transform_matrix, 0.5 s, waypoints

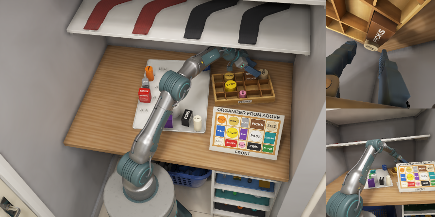R 758 -406 103, 36 -62 -69, 86 50 0, 59. Base. Camera -626 -467 1526, 56 25 -79, 29 -95 -9
matrix: -0.349 0.864 0.362 0.758 0.599 0.503 -0.623 -0.406 -0.720 0.000 -0.694 0.103; gripper: 0.059
base: 0.000 0.000 0.000

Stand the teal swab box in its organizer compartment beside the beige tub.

matrix: -0.183 0.963 0.197 0.678 0.647 0.269 -0.713 -0.220 -0.740 -0.003 -0.672 0.119
